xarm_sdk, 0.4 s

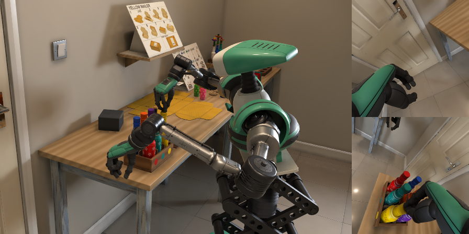R 419 -133 230, 1 1 -100, 77 64 2, 0, tips 14 43 123, 24 48 125, 5 49 124, -10 42 60, -21 40 54. L 549 379 193, 1 0 -100, -93 36 0, 13, tips 15 -33 124, 24 -61 125, 6 -61 125, -10 -40 66, -21 -40 59. Base. Camera 431 1471 822, -4 -93 -36, -100 2 5
right.set_servo_cartesian([419.4, -133.3, 229.8, 179.1, 0.2, 130.0])
right.set_gripper_position(0)
right.move_thumb(14.1, 42.8, 122.7)
right.move_index(23.5, 47.6, 124.7)
right.move_middle(5.2, 48.9, 124.0)
right.move_ring(-10.0, 41.9, 60.0)
right.move_little(-21.3, 40.3, 54.5)
left.set_servo_cartesian([549.3, 379.2, 193.3, -179.7, 0.4, -111.3])
left.set_gripper_position(113)
left.move_thumb(14.8, -33.3, 124.5)
left.move_index(23.6, -61.1, 125.4)
left.move_middle(6.1, -60.9, 125.2)
left.move_ring(-9.7, -40.1, 66.1)
left.move_little(-21.1, -39.6, 59.3)
base.move(0.0, 0.0, 0.0)

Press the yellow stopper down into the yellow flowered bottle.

right.set_servo_cartesian([421.3, -133.7, 234.4, 180.1, -0.2, 130.0])
right.set_gripper_position(5)
right.move_thumb(16.3, 57.7, 116.9)
right.move_index(21.8, 42.9, 121.8)
right.move_middle(5.2, 43.5, 121.3)
right.move_ring(-10.0, 42.9, 57.0)
right.move_little(-21.6, 41.9, 51.3)
left.set_servo_cartesian([552.4, 378.6, 192.1, -179.9, 0.4, -111.3])
left.move_thumb(14.8, -32.6, 124.3)
left.move_middle(6.1, -61.1, 125.3)
left.move_ring(-9.7, -40.1, 65.8)
left.move_little(-21.3, -39.6, 59.1)
base.move(0.3, 0.0, 0.0)
